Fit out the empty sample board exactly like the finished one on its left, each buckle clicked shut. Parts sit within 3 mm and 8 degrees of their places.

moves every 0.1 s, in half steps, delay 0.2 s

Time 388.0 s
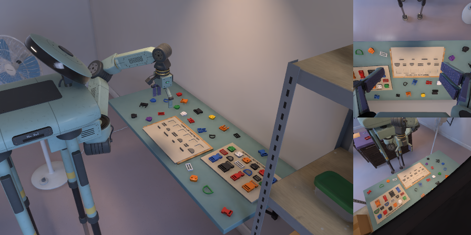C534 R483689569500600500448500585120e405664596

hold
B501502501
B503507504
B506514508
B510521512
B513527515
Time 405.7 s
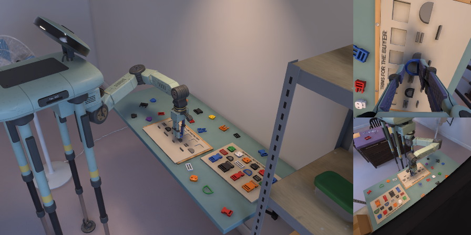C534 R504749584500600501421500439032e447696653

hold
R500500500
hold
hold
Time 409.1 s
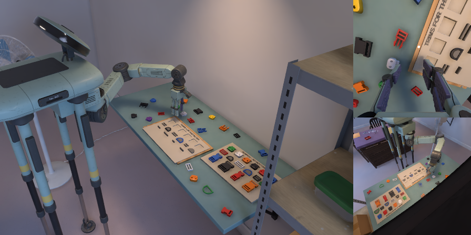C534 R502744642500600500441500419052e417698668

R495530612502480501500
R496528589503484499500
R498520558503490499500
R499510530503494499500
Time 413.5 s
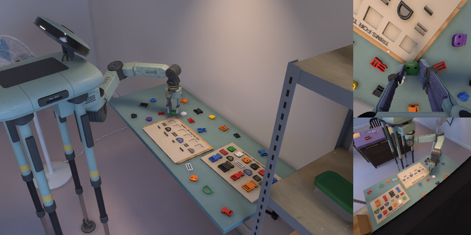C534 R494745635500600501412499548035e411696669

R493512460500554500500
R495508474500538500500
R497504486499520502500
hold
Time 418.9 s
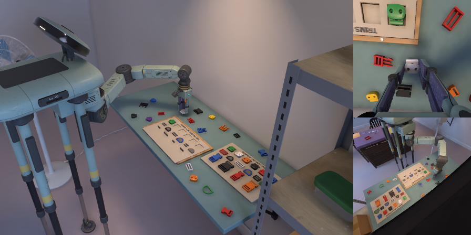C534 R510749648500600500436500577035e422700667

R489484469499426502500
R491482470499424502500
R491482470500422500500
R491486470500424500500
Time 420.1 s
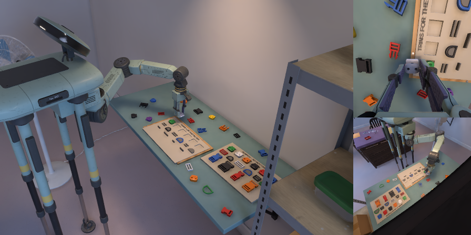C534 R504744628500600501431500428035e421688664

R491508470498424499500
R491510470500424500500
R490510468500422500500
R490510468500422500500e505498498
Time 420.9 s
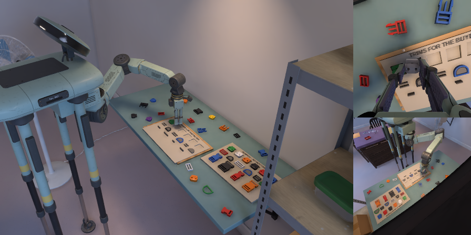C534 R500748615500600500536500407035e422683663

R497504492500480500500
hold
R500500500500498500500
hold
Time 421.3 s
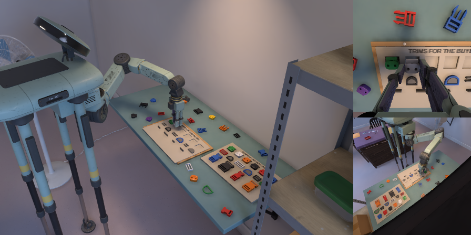C534 R499749613500600500553500415035e423682662

hold
R500510500
R500520500
R500520500
R500514500
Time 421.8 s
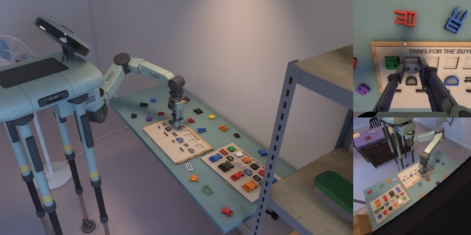C534 R499750613500600500554500416035e423683662

R500510500
R500508500
R500506500
hold
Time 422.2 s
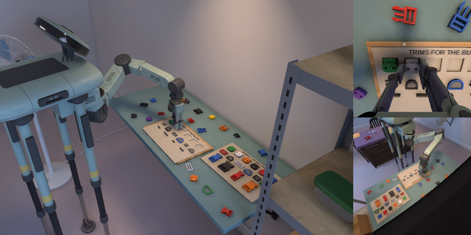C534 R499753613500600500554500416035e423684662

hold
R500500500500500500510
R500500500500500500506
hold
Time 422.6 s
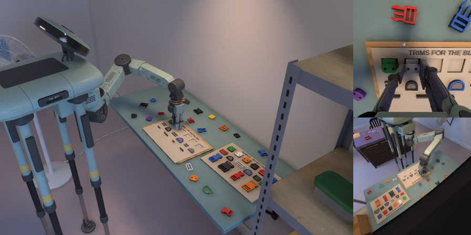C534 R499754613500600500554500416036e423684662

hold
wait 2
R500484500
R502470496500500500509
R505462478500504500500
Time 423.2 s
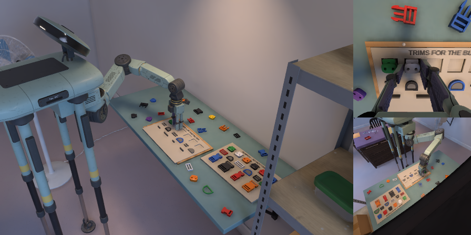C534 R499753613500600500554500416041e423683662

R508464454500510500500e533504488
R516472420502518501500e561520482
R522482394500524500500e582512464
R525490381500528500500e590500449
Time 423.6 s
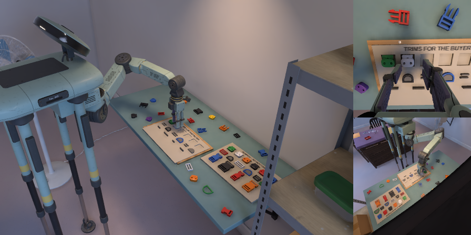C534 R500746606500600500549500413050e430683660

R524498378500528500500
R523500382500528500500
R524500378498528499500
R523500380498528499500
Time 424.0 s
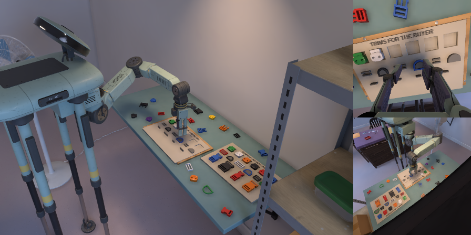C534 R505744581500600501531501405050e449683647

R523500382500528500500
R523500380500528500500
R524500378499528497500
R523502380499528497500
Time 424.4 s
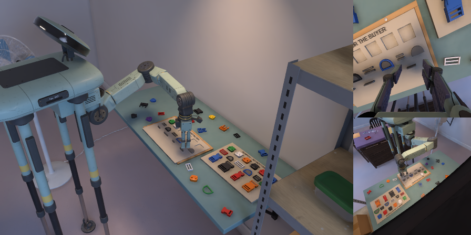C534 R510744555499600501510501400050e465683629

R525504383498528499500
R525518383498526499500
R525530383499526497500
R519530406499522497500
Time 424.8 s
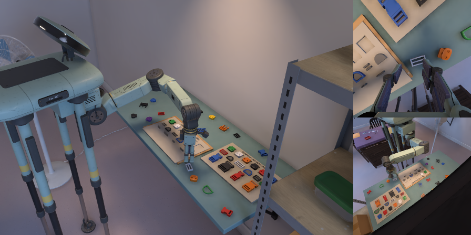C534 R516744529499600501489501401050e477686606

R513522438499516497500
R509510473
R505504493498502499500
hold
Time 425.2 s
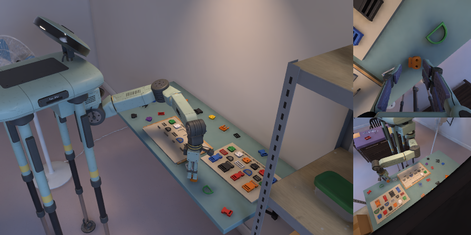C534 R519750511500600501475501403050e481689592

hold
R500500500
hold
R500506500
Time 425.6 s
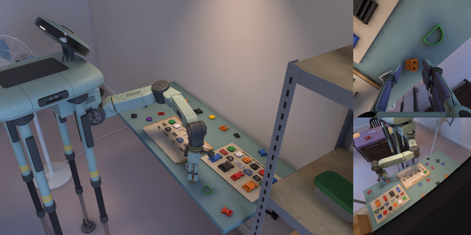C534 R519750511500600500475500403050e481690593

R500518500
R500522500
R500518500
R500510500500500500460
R500506500500500500460
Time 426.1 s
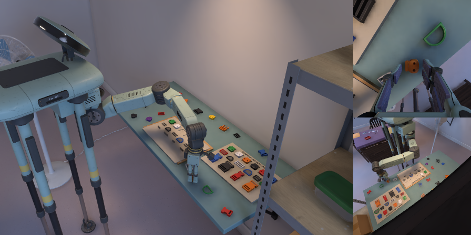C534 R519754511500600500475500403050e481691593

R500504500500500500460
R500502500500500500460
R500500500500500500461
hold
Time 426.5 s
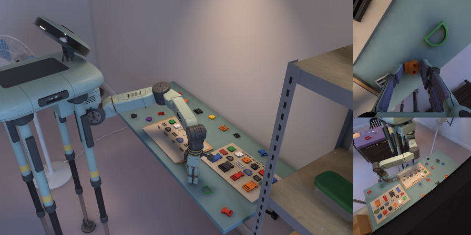C534 R519755511500600500475500403035e481692593

hold
hold
hold
R500484500
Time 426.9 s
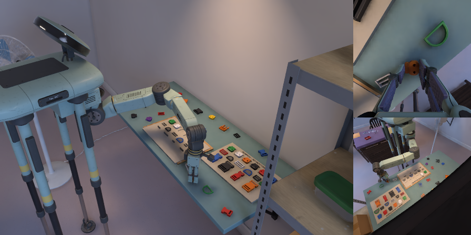C534 R519755511500600500475500403034e481692593

R500468504
R497460523500504500500
R494464547500510500500
R490468582500520500500
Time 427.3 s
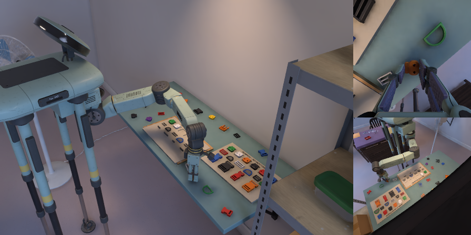C534 R519750512500600500474500403034e480689594

R485472611500526500500e471494601
R484484623501528503500
R484496623501528503500
R484502623501530503500
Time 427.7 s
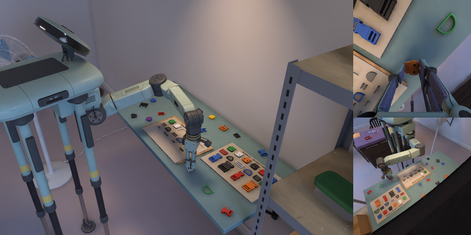C534 R517744531501600500460500408034e474687615

R483502625502530501500
R484502623502528501500
R483500625501528503500
R483500625501528503500
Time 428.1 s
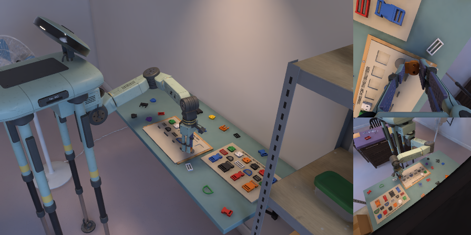C534 R513744557501600500441501419034e462689636

R485502621500528500500
R484512623500530500500
R484522617502528501500
R488522592502522501500
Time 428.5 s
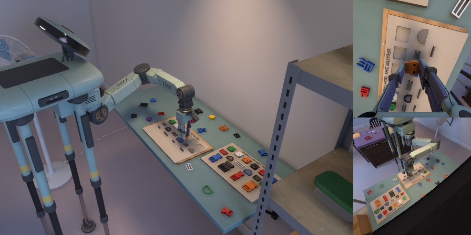C534 R509744584501600499425500434034e446693653

R491518563502514501500
R495510533502508501500
R499504508
hold
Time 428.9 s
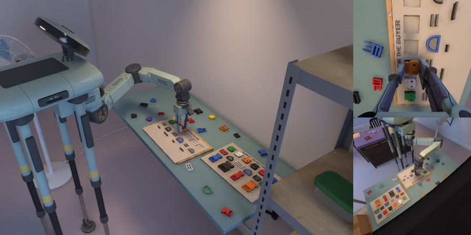C534 R507748602500600500416500445034e437696660

hold
R501510498500498500500
R501522498
R501522498500498500500
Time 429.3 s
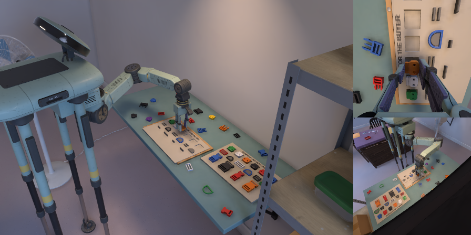C534 R507749603500600500416500446034e437697659

R502514501
R500508500
R500508500
hold
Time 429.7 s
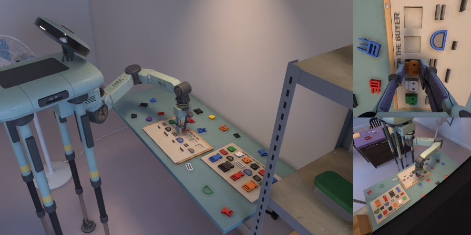C534 R507753602500600500417500445034e437698660

hold
hold
R500502500500500500510
R500502500500500500505
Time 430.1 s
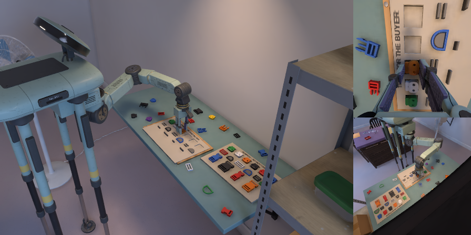C534 R507754602500600500417500445034e437698660

R500500500
hold
hold
hold
R500484500e500498500
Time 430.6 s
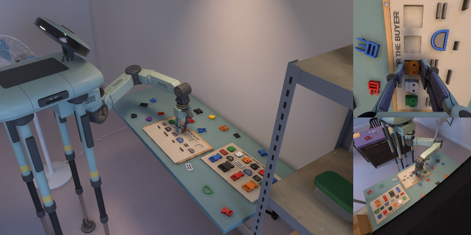C534 R507754602500600500417500445039e437699660

R497470503500500500511e497496501
R483464510500502500500e482486508
R463466522500506500500e463486517
R435472538500510500500
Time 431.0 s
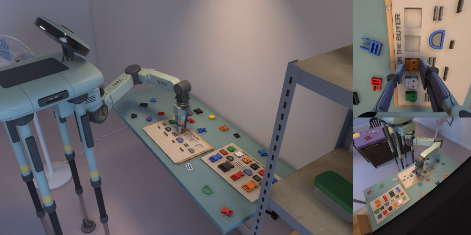C534 R506749603500600500416500445043e436697660

R413480549499514502500
R402490555499514502500
R402498555499514502500
R404500554500514500500e379488520
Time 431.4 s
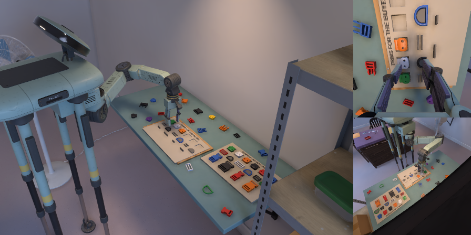C534 R488744613501600500412500453050e418697668

R402500555499516502500e372486512
R399500556501516503500
R404502555499514502500e370504494
R401504557499514502500e363494480
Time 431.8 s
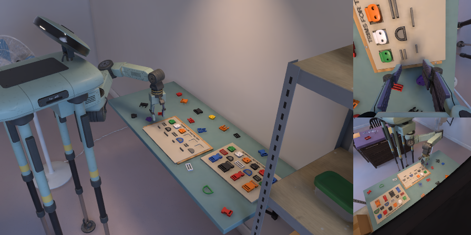C534 R468744625501600500407501463050e391697671

R402506555501514503500e368506474
R403518553501514503500e372520465
R404530554499514502500e369512450
R423528544499512502500e400510454
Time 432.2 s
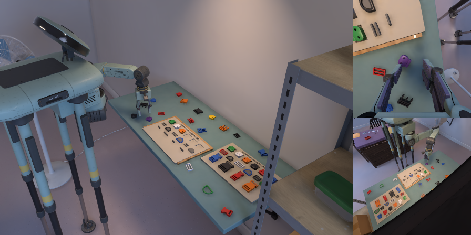C534 R447746636501600500404501473050e362699665

R451518530501508503500
R477510514
R492502503500502500500
hold
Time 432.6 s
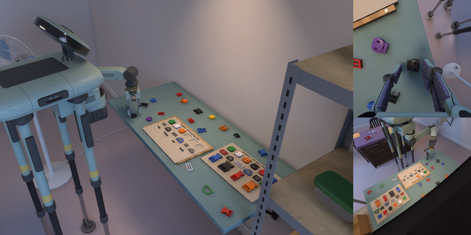C534 R434750643500600500402500480050e346701658

hold
R502514501501498503500
R501524503
R502522501
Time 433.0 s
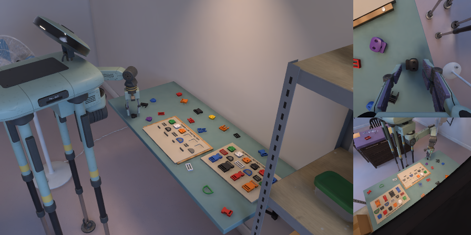C534 R434751643500600500402500480050e346702658

R500514500500500500460
R500508500500500500460
R500506500500500500460
R500502500500500500460
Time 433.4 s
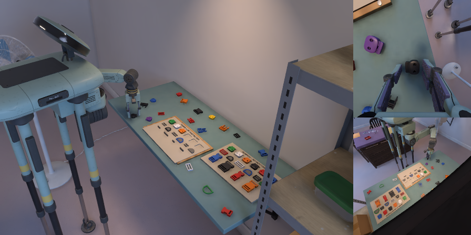C534 R435755643499600500402499479043e346703658

R500500500501500498465
hold
R500500500500500500500
R500498500
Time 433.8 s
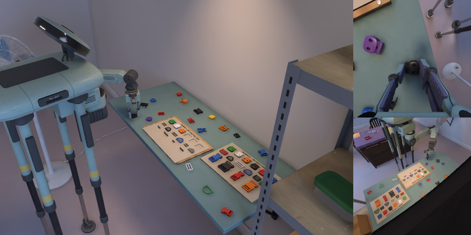C534 R435755643500600500402500479034e346704658

R500484500
R503470499
R519464486500498500500
R542462472500494500500
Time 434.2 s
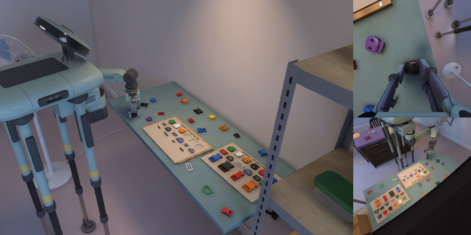C534 R435752643500600500402500479034e346702658

R573466454500490500500
R597472438500488500500
R607484429500486500500
R608496428498486499500
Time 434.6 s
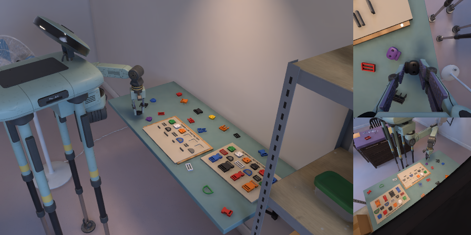C534 R449744634499600501404499473034e365692665

R607500429499486497500
R609500430499486497500
R609500430499486497500
R609502430501486498500
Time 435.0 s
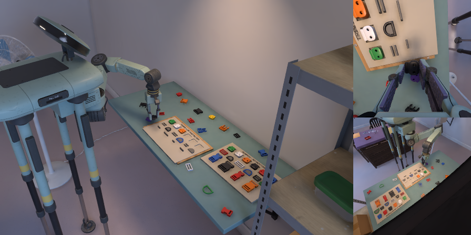C534 R472744619499600500407499463034e397684668

R606500431501486498500e633510472
R607502429499486497500e631526465
R607514429499486497500e622520455
R603524434501488498500
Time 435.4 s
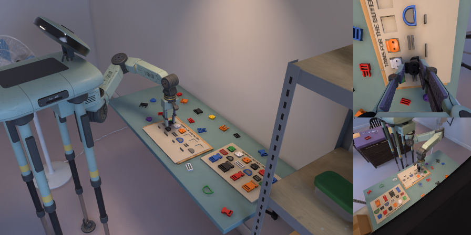C534 R495744603498600500412499453034e427684661

R581524449501490498500
R558520465499492497500
R529512482
hold
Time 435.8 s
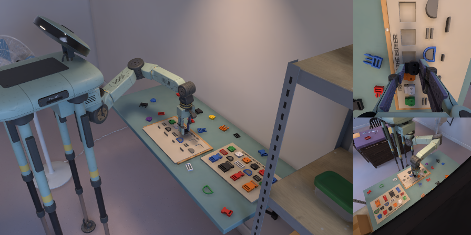C534 R513748592498600500416499446034e446686651

R499502502501500498500
hold
R501502503
R501512503
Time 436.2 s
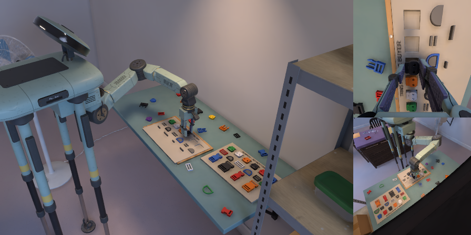C534 R514749591500600500416500446034e446686651

R501520503500502500500
R499520502
R500514500
R500510500501500498500
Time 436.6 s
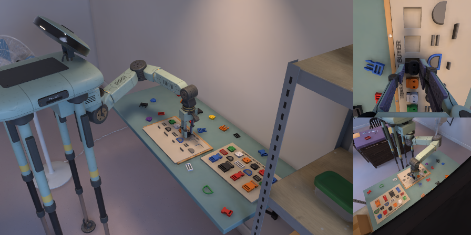C534 R514752591500600500415500447034e447688651

R500508500
R500506500
hold
hold
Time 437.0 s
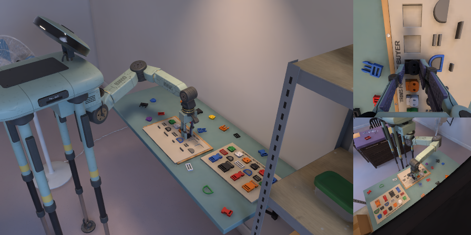C534 R514754591500600501415501447034e447688651

R500502500500500500510
R500502500500500500505
hold
hold
hold
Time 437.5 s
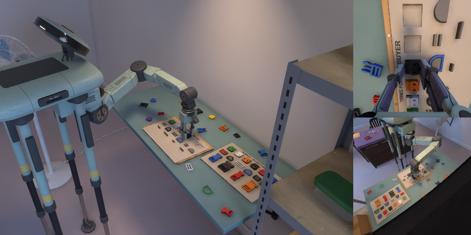C534 R514754591500600500415501447039e447688651

hold
R500486500
R498470504500498500511
R499462523500490500500
R497464549500480500500
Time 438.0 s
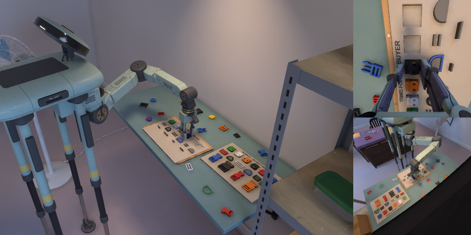C534 R514752591500600500415500447039e446687651

R494470584500466500500
R488480612500456500500
R488490623499450502500
R489498621499450502500
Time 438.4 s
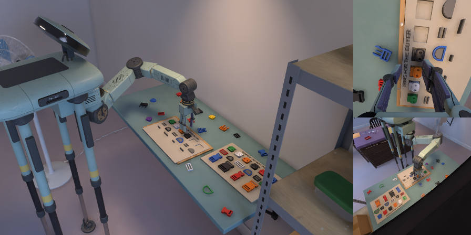C534 R513745605500600501427501431050e436684657

R488502623500450500500
R488500625501450498500
R490500624501450498500
R490500624500448500500
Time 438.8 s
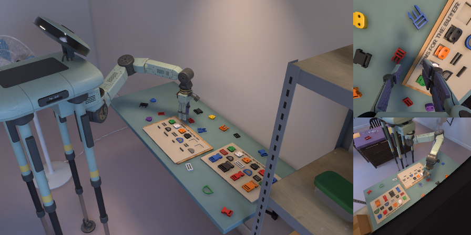C534 R510744632500600500458500409050e424684662

R489502625500448500500
R488500625502450501500
R488500623502450501500
R489500625503448499500
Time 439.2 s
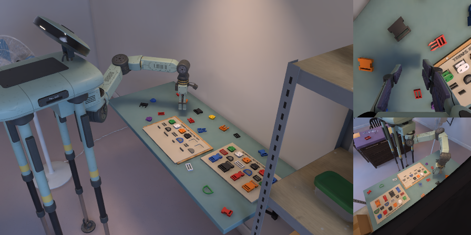C534 R508744658501600499495499400050e417685665

R488500625503448499500
R488502625503448499500
R490516624503450499500
R491532617503452499500
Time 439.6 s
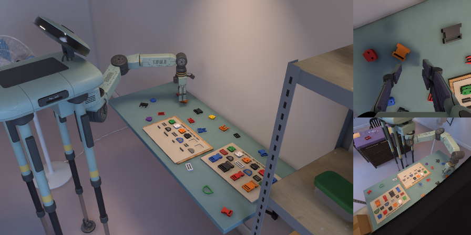C534 R506744685501600499533499406050e418687665

R493532595501462498500
R495522565503474499500
R499510530502488501500
R503502508502496501500
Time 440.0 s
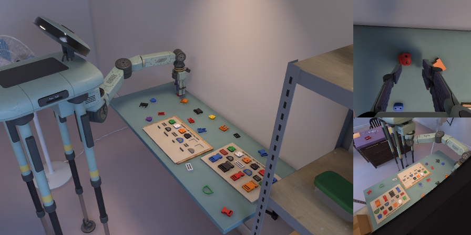C534 R503749708501600499561498421050e424693665

hold
hold
R503512499503502499500
R504522500
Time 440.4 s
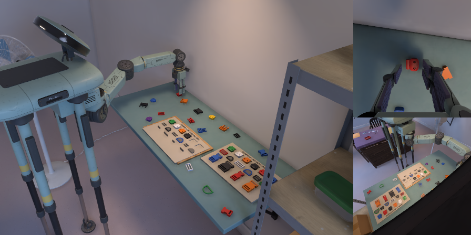C534 R503750711501600500564499423050e425693665

R503522499
R503514499500500500460
R500510500499500502460
R500506500499500502460
